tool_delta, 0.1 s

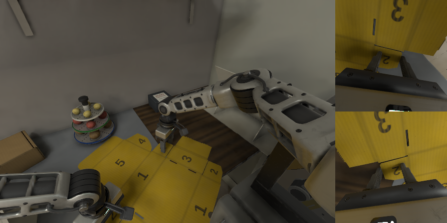R -4 520 456, -3 100 -4, -51 -5 -86, 51. L -167 522 170, 3 100 5, -50 6 -86, 51. Base. Head -25 36. Camera 537, 0 59 81, 100 0 0

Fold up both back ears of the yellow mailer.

R494536503498500498499 L497527497501500499499 E500500
